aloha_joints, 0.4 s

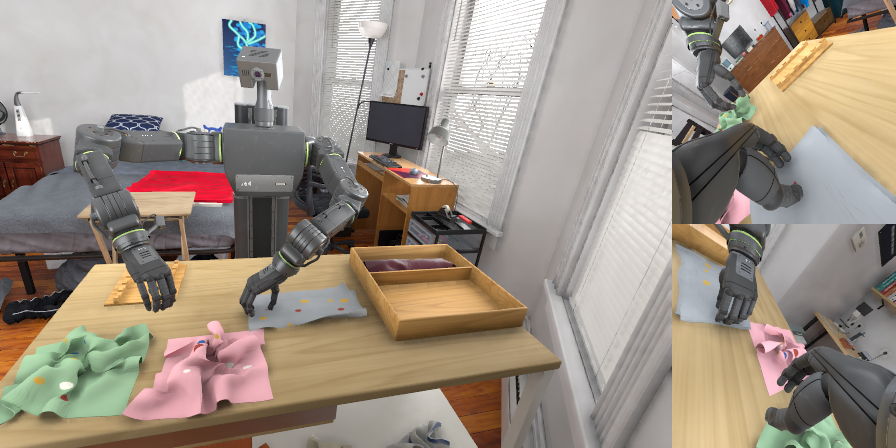R joints 101 49 -116 80 114 -35 -20, 629 -238 72, 5 5 -100, 77 64 7, 28, tips 13 19 104, 18 60 105, 3 60 105, -11 60 102, -23 62 92. L joints 73 8 -74 51 99 -66 -57, 599 -37 14, 0 0 -100, 0 100 0, 30, tips 12 -18 105, 18 -60 106, 4 -60 105, -11 -60 102, -23 -63 92. Torso joints 628. Base. Camera 1273 -71 499, -89 26 -37, 25 96 8
[1.276, 0.147, -1.294, 0.883, 1.726, -1.154, -0.989, 0.37, 0.012, -0.018, 0.105, 0.018, -0.060, 0.106, 0.004, -0.060, 0.105, -0.011, -0.060, 0.102, -0.023, -0.063, 0.092, 1.767, 0.855, -2.026, 1.402, 1.992, -0.604, -0.352, 0.35, 0.013, 0.019, 0.104, 0.018, 0.060, 0.105, 0.003, 0.060, 0.105, -0.011, 0.060, 0.102, -0.023, 0.062, 0.092, 0.628, 0.000, 0.000, 0.000]

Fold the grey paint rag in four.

[1.274, 0.144, -1.296, 0.875, 1.724, -1.154, -0.994, 0.00, 0.014, -0.043, 0.098, 0.017, -0.045, 0.102, 0.004, -0.051, 0.103, -0.011, -0.050, 0.102, -0.023, -0.053, 0.092, 1.766, 0.853, -2.025, 1.399, 1.994, -0.605, -0.353, 0.35, 0.012, 0.019, 0.104, 0.018, 0.059, 0.105, 0.003, 0.059, 0.105, -0.011, 0.060, 0.102, -0.023, 0.061, 0.092, 0.627, 0.000, 0.000, 0.000]
